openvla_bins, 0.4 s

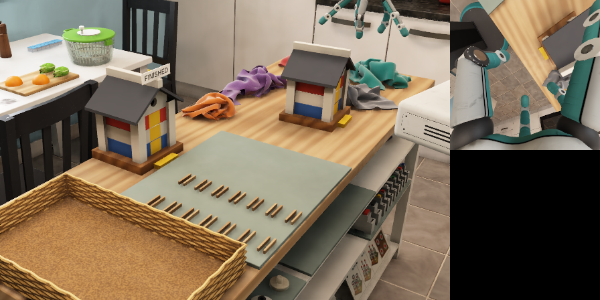R 385 -331 1472, -3 90 44, 49 -37 79, 89, tips 0 -53 147, 113 -37 129, 31 43 146, -31 43 147, -113 -36 129. Base. Camera 696, 1 -89 -45

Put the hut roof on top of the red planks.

done
